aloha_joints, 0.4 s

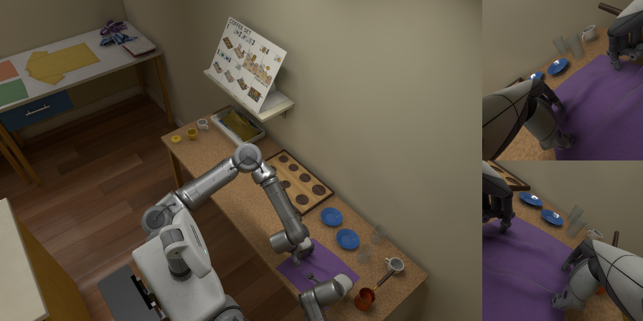R joints 23 59 -36 139 31 -86 67, 529 -259 16, 1 7 -100, 100 -2 1, 34, tips 13 15 134, 16 84 136, 7 47 80, -11 44 71. L joints 106 23 -103 104 -121 64 -65, 530 -87 16, 0 -7 -100, -100 5 0, 34, tips 13 -15 134, 16 -84 135, 7 -47 79, -11 -44 70. Torso joints 651. Base. Camera -76 -473 1360, 41 54 -74, 79 -62 -1
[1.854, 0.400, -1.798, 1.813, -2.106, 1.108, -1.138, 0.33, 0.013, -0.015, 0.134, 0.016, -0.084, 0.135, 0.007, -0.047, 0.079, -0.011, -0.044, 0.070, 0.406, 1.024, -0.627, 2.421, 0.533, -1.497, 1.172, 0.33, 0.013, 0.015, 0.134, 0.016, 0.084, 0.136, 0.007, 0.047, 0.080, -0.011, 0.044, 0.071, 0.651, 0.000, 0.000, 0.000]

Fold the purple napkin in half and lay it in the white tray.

[1.847, 0.396, -1.802, 1.808, -2.113, 1.106, -1.135, 0.06, 0.014, -0.035, 0.132, 0.017, -0.065, 0.133, 0.007, -0.047, 0.073, -0.011, -0.044, 0.065, 0.407, 1.021, -0.631, 2.413, 0.541, -1.495, 1.168, 0.08, 0.014, 0.033, 0.132, 0.018, 0.065, 0.133, 0.007, 0.047, 0.074, -0.011, 0.044, 0.066, 0.651, 0.000, 0.000, 0.000]
